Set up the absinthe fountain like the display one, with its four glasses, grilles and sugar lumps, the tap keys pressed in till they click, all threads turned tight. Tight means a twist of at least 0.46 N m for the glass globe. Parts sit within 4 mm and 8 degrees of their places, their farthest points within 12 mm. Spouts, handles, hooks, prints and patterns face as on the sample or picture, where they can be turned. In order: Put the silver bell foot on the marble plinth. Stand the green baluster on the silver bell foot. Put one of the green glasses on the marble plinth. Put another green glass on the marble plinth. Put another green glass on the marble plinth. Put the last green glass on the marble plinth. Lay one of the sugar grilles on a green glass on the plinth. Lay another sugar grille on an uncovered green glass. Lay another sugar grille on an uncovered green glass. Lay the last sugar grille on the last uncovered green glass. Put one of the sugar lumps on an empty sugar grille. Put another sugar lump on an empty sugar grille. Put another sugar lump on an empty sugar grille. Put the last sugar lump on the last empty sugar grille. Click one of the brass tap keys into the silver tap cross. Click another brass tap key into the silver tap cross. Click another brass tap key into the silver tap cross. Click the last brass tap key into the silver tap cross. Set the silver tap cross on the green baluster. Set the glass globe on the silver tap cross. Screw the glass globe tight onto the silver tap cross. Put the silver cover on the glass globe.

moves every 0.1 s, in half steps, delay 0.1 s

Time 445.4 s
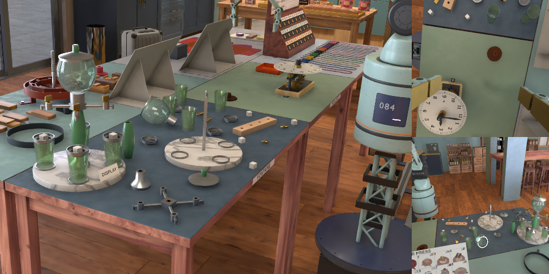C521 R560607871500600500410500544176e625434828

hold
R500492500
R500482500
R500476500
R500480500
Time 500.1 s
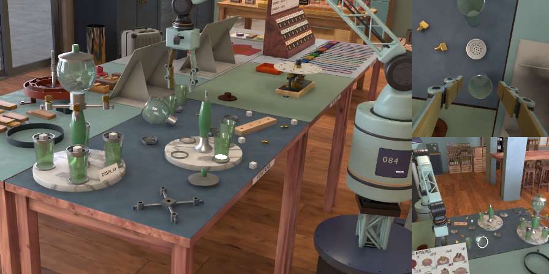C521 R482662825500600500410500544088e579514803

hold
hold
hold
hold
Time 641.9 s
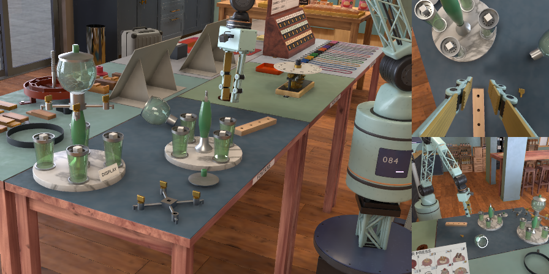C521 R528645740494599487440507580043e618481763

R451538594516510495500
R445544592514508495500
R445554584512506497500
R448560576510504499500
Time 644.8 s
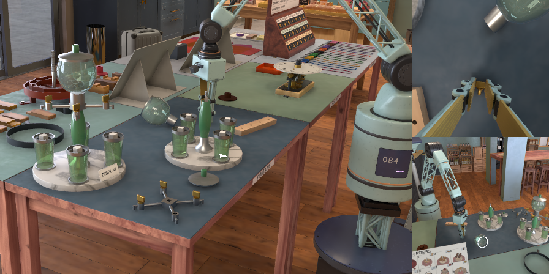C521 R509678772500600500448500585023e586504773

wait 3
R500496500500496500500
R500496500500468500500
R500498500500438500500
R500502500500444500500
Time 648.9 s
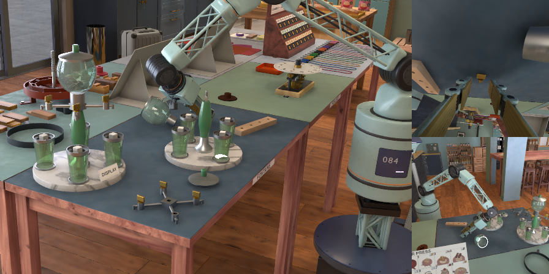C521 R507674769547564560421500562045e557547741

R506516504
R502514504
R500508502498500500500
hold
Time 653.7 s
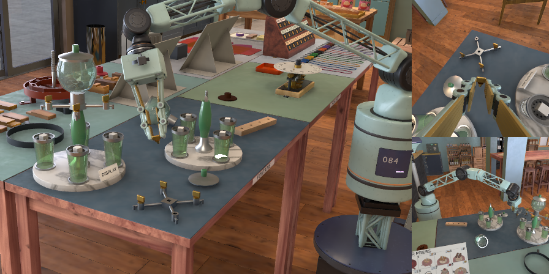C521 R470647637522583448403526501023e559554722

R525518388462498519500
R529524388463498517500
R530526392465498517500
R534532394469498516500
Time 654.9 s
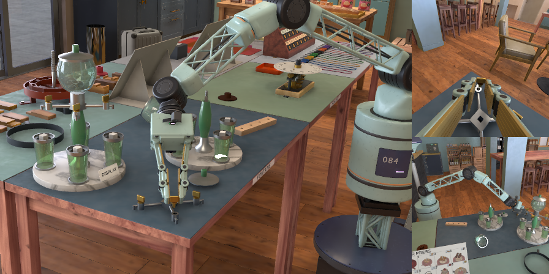C521 R487669581509555417401500489023e566561701

R500504500
hold
hold
R502508500498498498500
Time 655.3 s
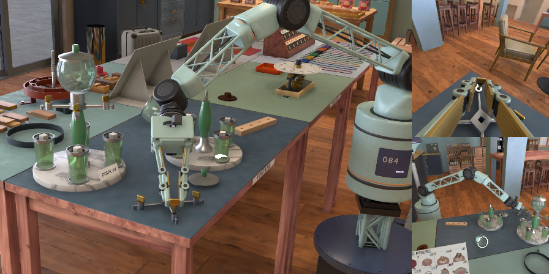C521 R487670580509555417401500490023e566561700

R504516500496498498500
R502520500
R502516500
R500514500
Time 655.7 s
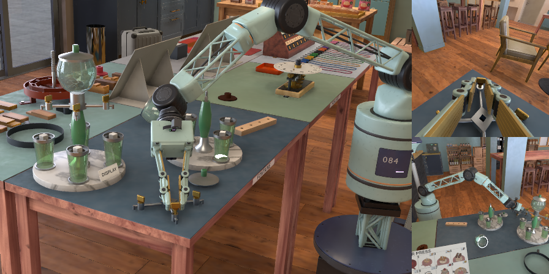C521 R487673580510553416401501489023e565564700

R502514500
hold
hold
R500504500
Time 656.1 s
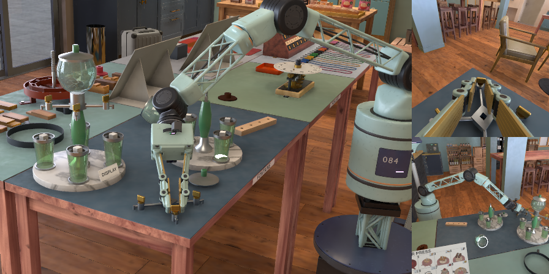C521 R487675581510553416401501489023e564565700

hold
R500500500500500500500
hold
hold
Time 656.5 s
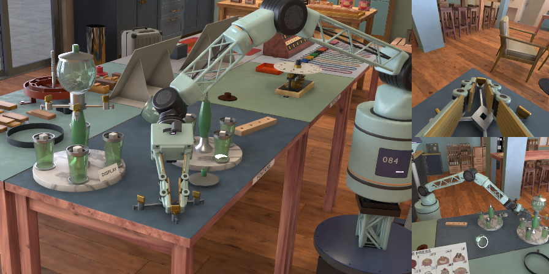C521 R487675581510553416401501489023e564565700

hold
R500500498500500500510
R500500498500500500509
hold
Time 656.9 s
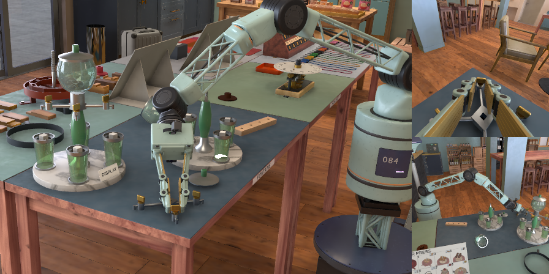C521 R487675580510553416401501489023e565565700

hold
hold
R500500500506500500500
R500500500514500501500
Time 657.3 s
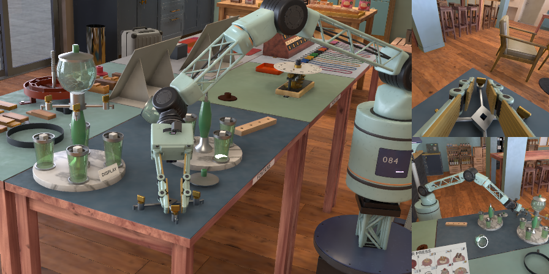C521 R487675580510554416401501489032e565565700

R502496496526500502500
R500492494534500505500
R501488490540500507500
R501490490542500507500
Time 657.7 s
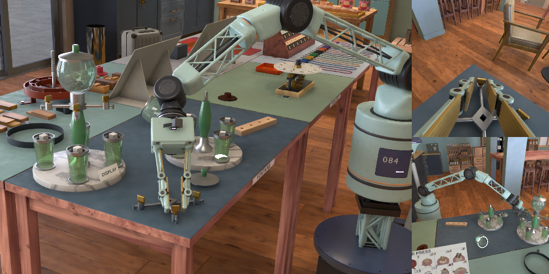C521 R488673579509571430401501488032e569561695

R501492490542500505500
R501494490542500505500
R499496488542500507500
R501494488540500507500
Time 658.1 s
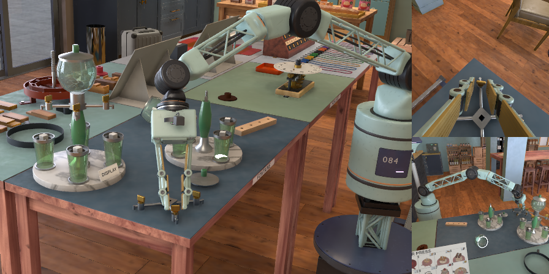C521 R488672578507586450401502488032e573564688

R501496492532500506500
R500500494524502504500
R500500496
R500502498506500500500
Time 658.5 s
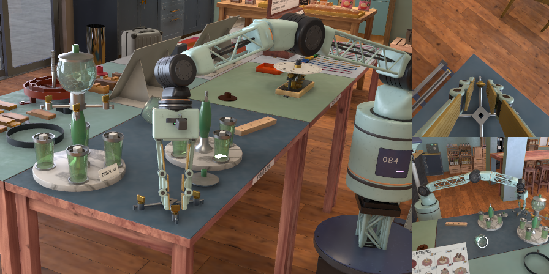C521 R488671576504595468401501489032e575576678

hold
R500502500500500500488
hold
hold
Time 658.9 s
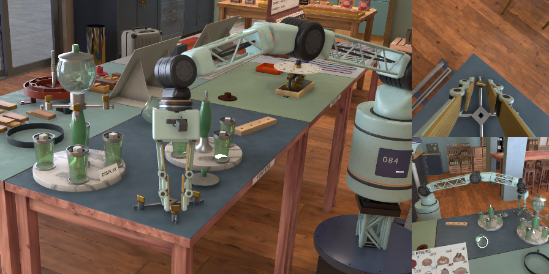C521 R488671576504595470401501489032e575579676

hold
hold
hold
R500500500500500500495
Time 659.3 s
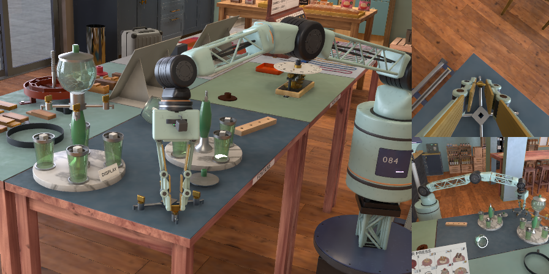C521 R488671576504595469401501489023e575579676

hold
hold
R500500500500506500500
R502500500500516500500
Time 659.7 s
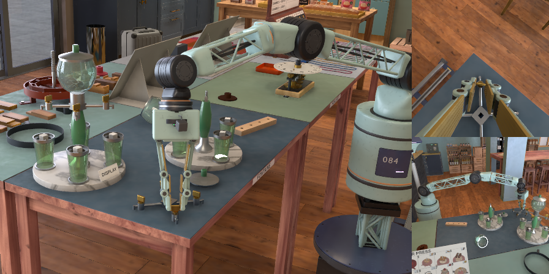C521 R488671576504595469401501489023e575579676

R502500500500524500500
R502498500500532502500
R502498500500536502500
R504498498502536502500
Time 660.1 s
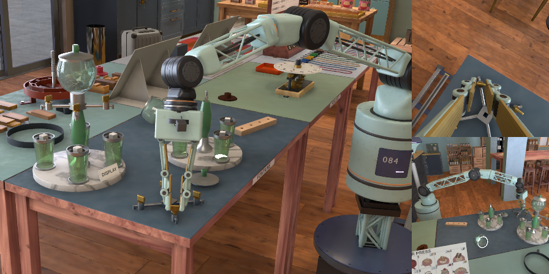C521 R488671576497595469401501512023e579568677

R504498498502536500500
R504498498502536500500
R502500500500534500500
R502500500500532500500
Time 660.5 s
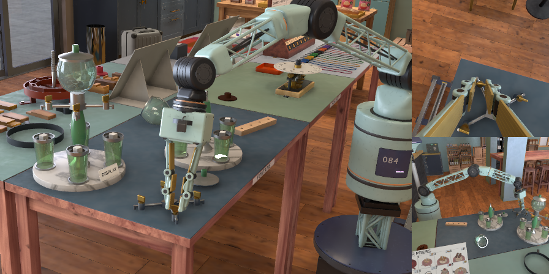C521 R489671576490595471406500534023e583563676

R502500500500524500500
R502502498500514500500
R500506498500506500500
R500512500
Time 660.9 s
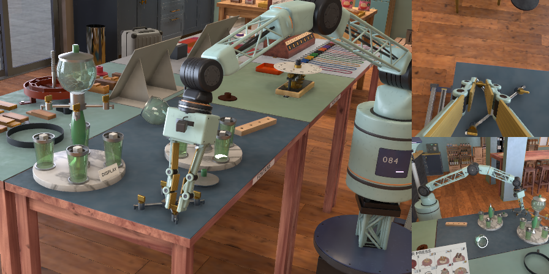C521 R489671576485595473413500548023e586559675

R500516500
R500518500
hold
hold
